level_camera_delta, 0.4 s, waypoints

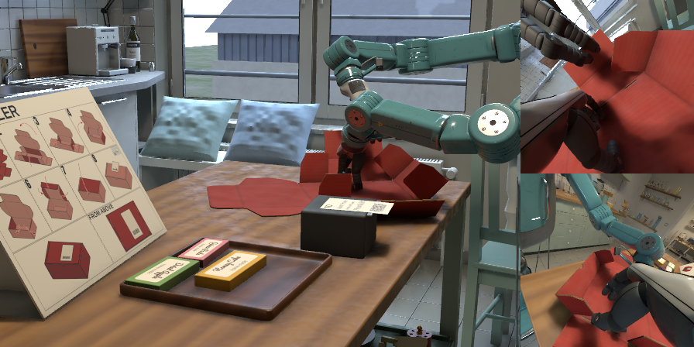R 272 288 1774, 29 96 1, 1 1 -100, 37, tips 15 21 125, 21 72 125, 4 73 125. L 210 403 1702, -1 100 0, 24 0 -97, 29, tips 15 -16 107, 16 -77 107, 6 -43 74. Base. Camera 1253, 0 21 98, 100 0 0

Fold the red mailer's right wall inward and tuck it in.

R420495491500506526501t500500500i500500500m500500500 L501516495500500499501t503502498i499499501m500500500 B500500500
